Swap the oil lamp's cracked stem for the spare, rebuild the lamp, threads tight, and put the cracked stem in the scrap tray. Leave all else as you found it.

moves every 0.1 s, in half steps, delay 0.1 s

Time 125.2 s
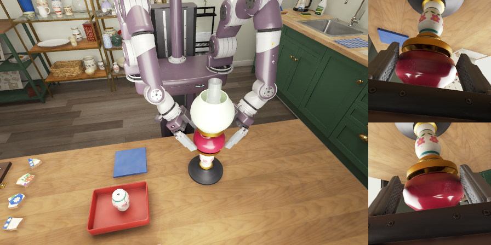C543 R513642377563576484526500597094e462541423 L534642379440576474539499408094e559535421

R516494502
hold
R517496504 L482498503
R516498507e507504491 L481502506e498506496
R516502507e508504488 L481504506
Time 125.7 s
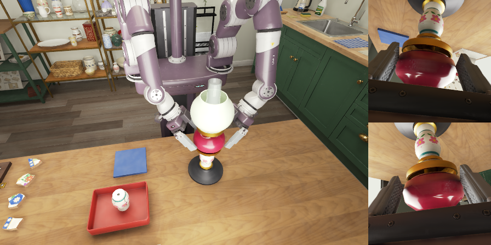C543 R513642377563576484526500597094e462541423 L534642379440576474539499408094e560535421

R517502504e507508486 L482506503
R516504502e506512489 L481506501
R516504502e506510493 L481506501
R517504504e508510493 L481506501
R517502504 L482504503
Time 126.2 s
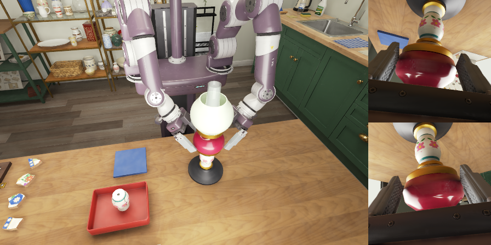C543 R513645377563576484526500597094e463542421 L534645379440576474539499408094e560537421

L482502503
hold
hold
R512498504 L486500502
R508498503 L490500502
R503498503 L495500504
